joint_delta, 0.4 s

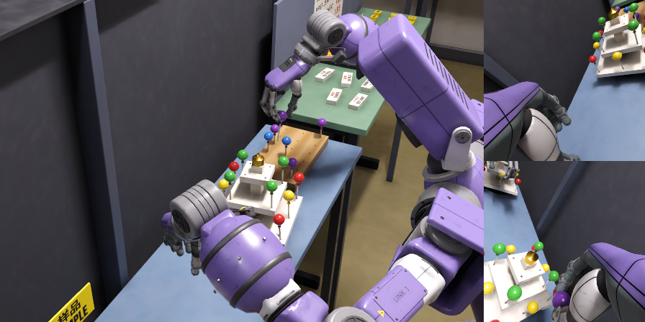R joints 139 49 -71 104 99 -81 15, 512 -117 276, 0 -1 -100, 71 71 -1, 18, tips 14 30 125, 24 62 125, 6 63 125, -10 43 55. L joints 142 81 -83 98 109 -79 -20, 489 360 216, 0 0 -100, -77 64 0, 42, tips 15 -18 124, 24 -75 126, 6 -75 126, -10 -41 66. Torso joints 301. Camera 50 1063 980, 36 -75 -55, -90 -44 2

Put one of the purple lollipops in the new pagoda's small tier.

R527421474496484489571485t502511497i499493498m500497499r500500500 L502500501499500498501501t500500500i500500500m500500500r500500500 T499
